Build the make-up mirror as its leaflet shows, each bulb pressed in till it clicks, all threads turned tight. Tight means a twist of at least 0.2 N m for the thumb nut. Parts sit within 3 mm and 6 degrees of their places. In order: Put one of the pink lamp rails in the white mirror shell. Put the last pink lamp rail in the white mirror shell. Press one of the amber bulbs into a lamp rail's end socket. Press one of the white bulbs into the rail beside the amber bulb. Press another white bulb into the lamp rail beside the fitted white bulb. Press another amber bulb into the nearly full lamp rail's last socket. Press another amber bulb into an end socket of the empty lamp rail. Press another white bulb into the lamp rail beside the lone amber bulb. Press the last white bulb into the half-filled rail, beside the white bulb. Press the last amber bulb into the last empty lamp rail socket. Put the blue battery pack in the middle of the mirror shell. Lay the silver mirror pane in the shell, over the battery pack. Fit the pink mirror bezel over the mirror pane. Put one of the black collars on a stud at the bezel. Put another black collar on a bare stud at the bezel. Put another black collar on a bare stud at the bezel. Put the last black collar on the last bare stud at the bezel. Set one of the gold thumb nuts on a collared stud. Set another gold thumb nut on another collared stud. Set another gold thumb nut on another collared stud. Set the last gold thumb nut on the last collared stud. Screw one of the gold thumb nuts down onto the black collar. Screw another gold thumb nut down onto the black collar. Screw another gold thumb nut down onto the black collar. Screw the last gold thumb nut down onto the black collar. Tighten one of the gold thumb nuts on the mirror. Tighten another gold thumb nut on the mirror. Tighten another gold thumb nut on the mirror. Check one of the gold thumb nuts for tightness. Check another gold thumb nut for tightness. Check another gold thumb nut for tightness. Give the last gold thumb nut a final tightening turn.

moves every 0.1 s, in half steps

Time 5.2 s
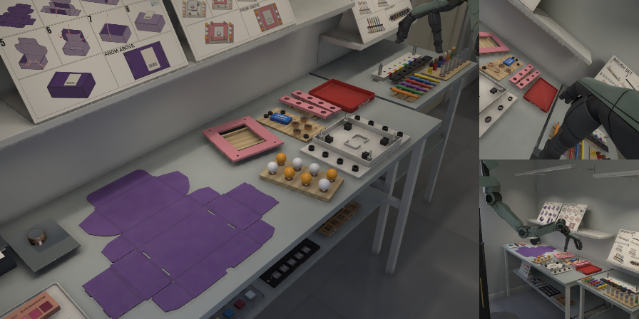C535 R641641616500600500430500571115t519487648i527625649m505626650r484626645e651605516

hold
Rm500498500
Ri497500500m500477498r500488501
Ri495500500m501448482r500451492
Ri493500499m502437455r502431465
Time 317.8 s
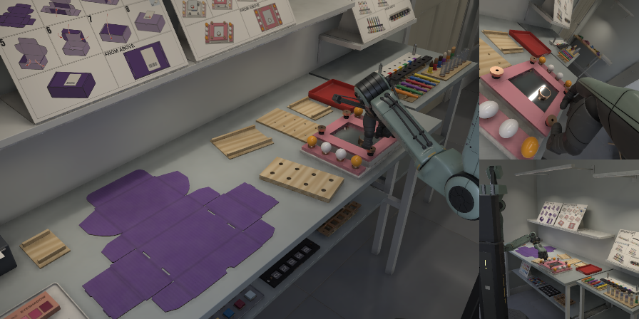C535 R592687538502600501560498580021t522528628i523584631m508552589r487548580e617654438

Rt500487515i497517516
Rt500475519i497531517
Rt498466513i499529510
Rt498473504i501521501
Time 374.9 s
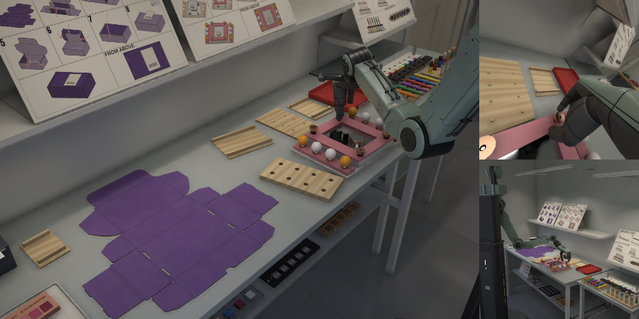C535 R576690592500600500508500600022t520529648i519587650m508552589r487548580e603646480

R517496507i499501500
R506488513i500498500
R500486512i501496499
R500486508
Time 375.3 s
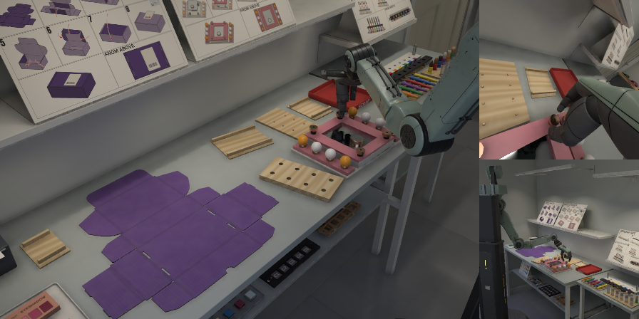C535 R578688594500600500508500600021t520529648i520585650m508552589r487548580e603645482

R502490502
R500494500i500499500
hold
R500498500
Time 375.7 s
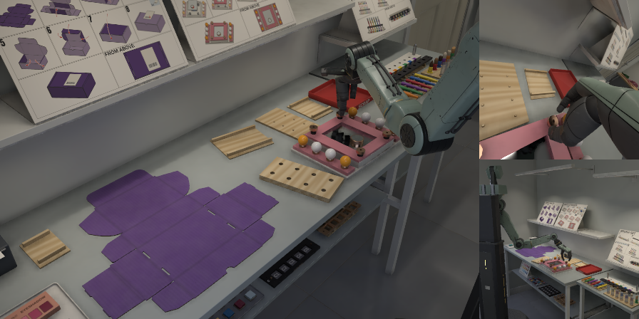C535 R578687594500600500508500600020t520529648i520584650m508552589r487548580e603645482

hold
hold
hold
R500508500
R500516498
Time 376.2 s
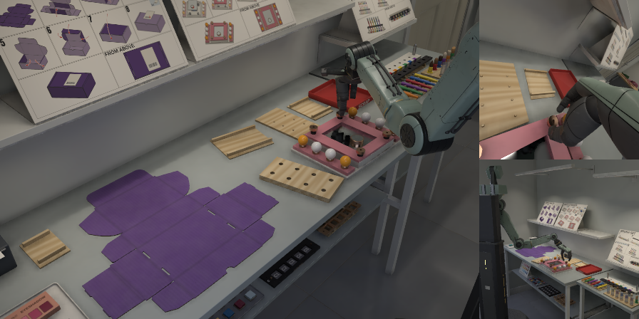C535 R578688594500600500508500600020t520529648i520584650m508552589r487548580e603645482

R501518496
R499512494
R498506489
R500500488
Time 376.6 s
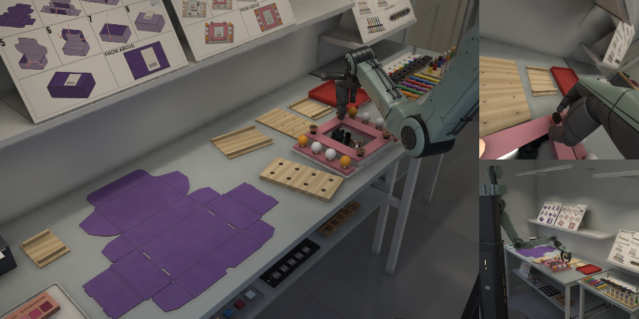C535 R578690593500600500508500600020t520529648i520584650m508552589r487548580e604646481

R509500487
R517500487
R520502483i500497500
R516502479i500495500
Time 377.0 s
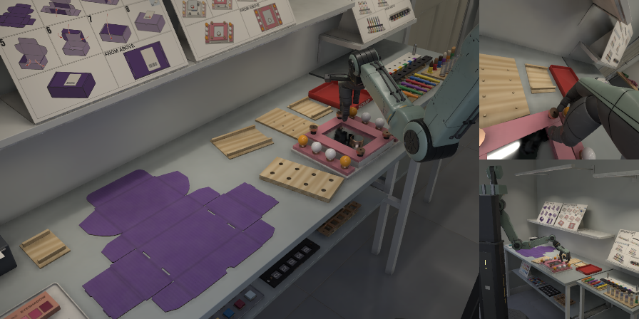C535 R581690590500600500508500600022t520529648i520586650m508552589r487548580e605647478

R507502475
R499500473i500494499
R488500475i501494499
R482500478
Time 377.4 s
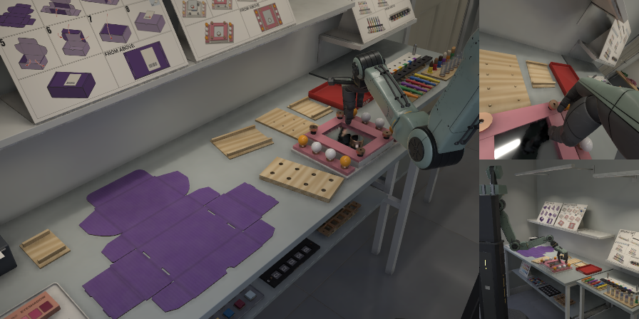C535 R582691585500600500509500600021t520529648i520584650m508552589r487548580e606649473

R474500485i501495499
R469500494
R467500504i500499500
R473500511i499502500
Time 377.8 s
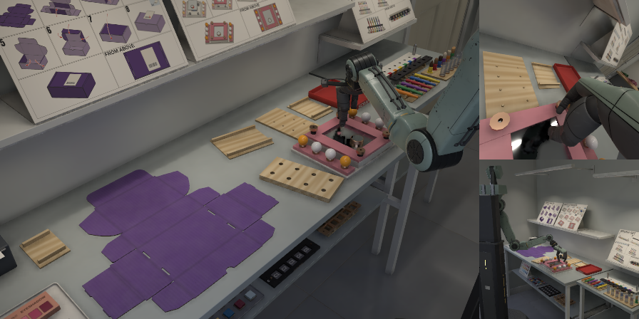C535 R576691583500600500509500600018t520529648i521579649m508552589r487548580e605649472

R480498517i499503501
R488498522i499504501
R495498526i499506501
R503500527i499508501
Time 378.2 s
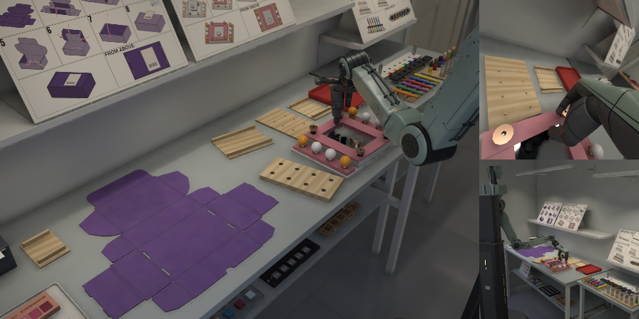C535 R573691587500600500508500600017t520529648i521578649m508552589r487548580e603647477

R513500525
R521500520i498508501
R526500513i498509501
R529502506i498507501
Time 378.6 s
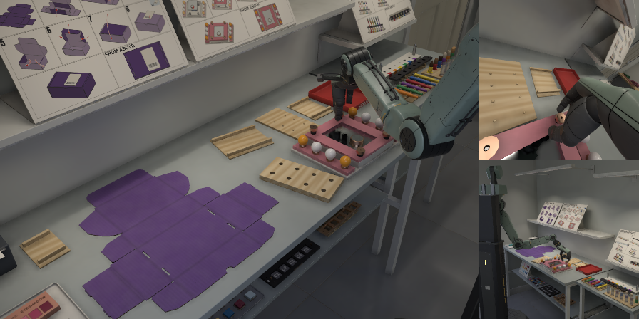C535 R576690592500600500508500600021t520529648i520586650m508552589r487548580e603646480

R527502497
R522498494i500498500
R516494499i501495499
R513488507
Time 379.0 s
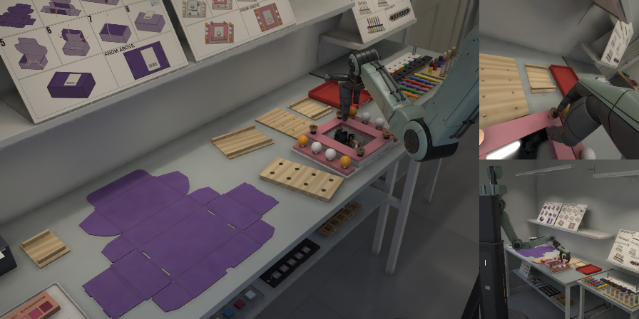C535 R581690591500600500508500600021t520529648i520586650m508552589r487548580e605647479

R511484504i500497500
R509484498
R505490497
hold
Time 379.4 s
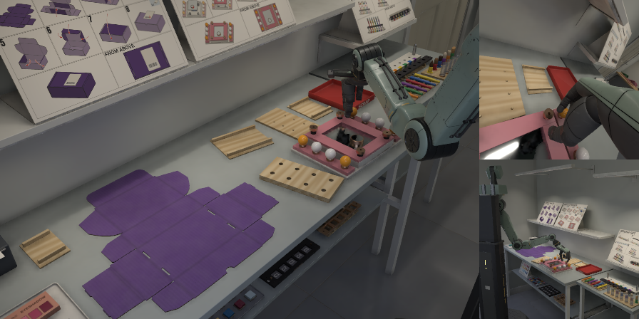C535 R582687591500600500508500600020t520529648i520584650m508552589r487548580e605646479

R500498500
hold
R498498500
R493490495
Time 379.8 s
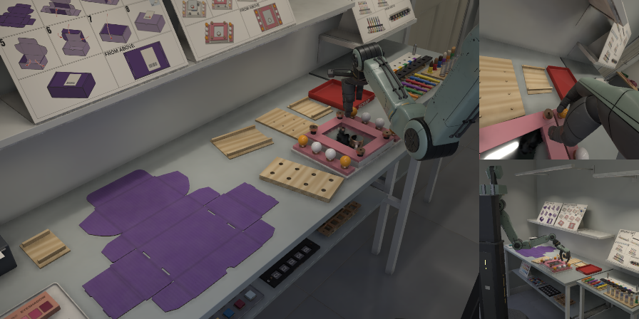C535 R582687592500600500508500600020t520529648i520584650m508552589r487548580e605646479

R486480489500496500500
R468484477500484500500
R448494465500472500500
R435500455500466500500
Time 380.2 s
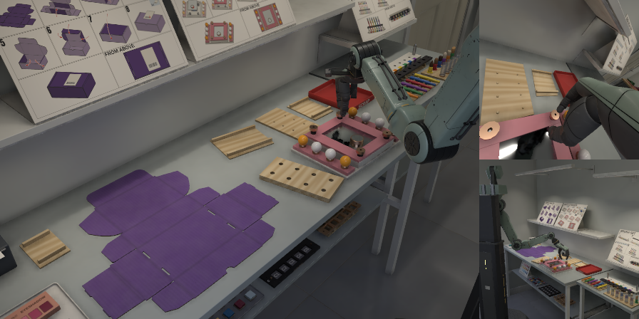C535 R575684587500600500497500600020t520529648i520584650m508552589r487548580e605647476

R432500452500464500500
R434500453500464500500
R437502457498464502500
R448504465498466502500
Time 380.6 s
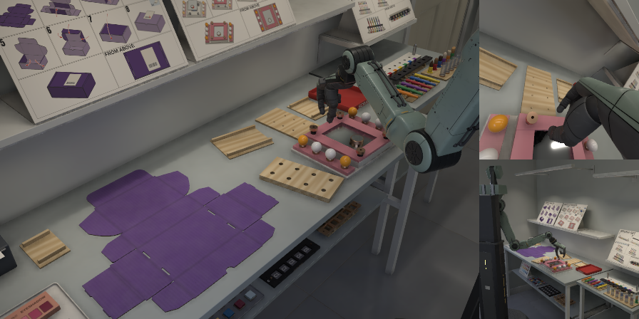C535 R561684576500600500470500595020t520529648i520584650m508552589r487548580e604649471

R457506469500472502500
R466512475500484502500
R473516481
R484512489
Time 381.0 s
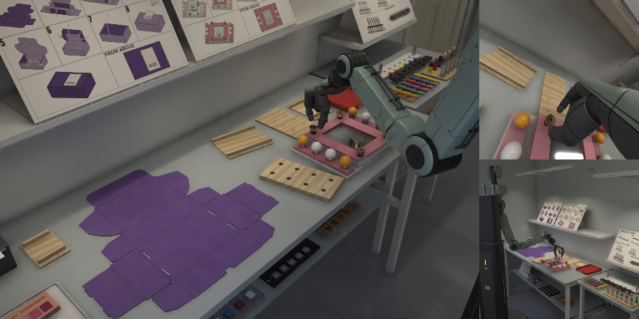C535 R553686571500600500458500591020t520529648i520584650m508552589r487548580e603650468

hold
hold
hold
hold
